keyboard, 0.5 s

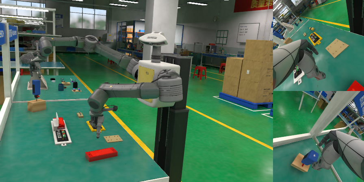R -708 308 1727, 0 100 0, -84 0 55, 45, tips 12 9 134, 16 93 135, 7 47 80, -11 43 71. L -171 496 1207, 0 100 1, 21 1 -98, 50, tips 11 -5 134, 16 -96 135, 7 -47 80, -11 -43 71. Base. Camera 568, 1 21 98, 100 -6 0

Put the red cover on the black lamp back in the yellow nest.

R> x1 L> d31 f11 s108 q16 x1
